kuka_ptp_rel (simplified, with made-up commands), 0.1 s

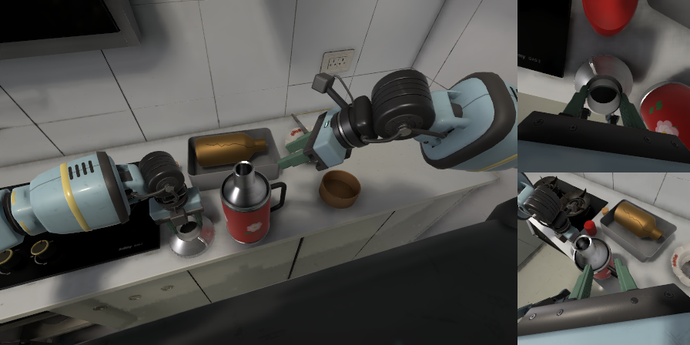R joints 78 65 -60 134 -105 60 17, 422 -168 287, 44 54 -72, 77 -63 0, 39. L joints 88 24 -97 93 -105 78 75, 451 86 64, -1 0 -100, 7 -100 0, 54. Torso joints 490. Base. Head -16 49. Camera 124 -21 610, 63 -17 -76, -27 -96 0

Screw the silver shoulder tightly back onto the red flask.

R: PTP_REL {A1 -2.66, A2 1.59, A3 -0.96, A4 -1.62, A5 1.30, A6 -3.60, A7 -5.70}
L: GRIP(44.9)
